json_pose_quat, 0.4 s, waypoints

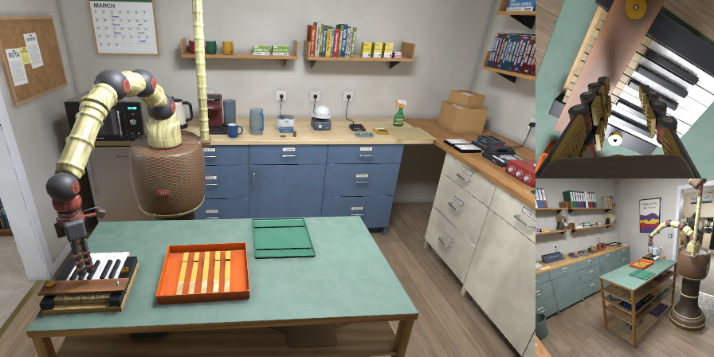R 774 -150 121, 0 1 -100, -85 -52 0, 37. Base. Camera 1715 334 853, -90 10 -42, 10 99 2
{"arm": {"position": [0.774, -0.150, 0.121], "rotation": [0.001, -0.872, 0.489, 0.003], "gripper": 0.037}, "base": [0.000, 0.000, 0.000]}

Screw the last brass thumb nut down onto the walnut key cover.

{"arm": {"position": [0.758, -0.111, 0.121], "rotation": [0.002, -0.999, 0.048, 0.005]}}
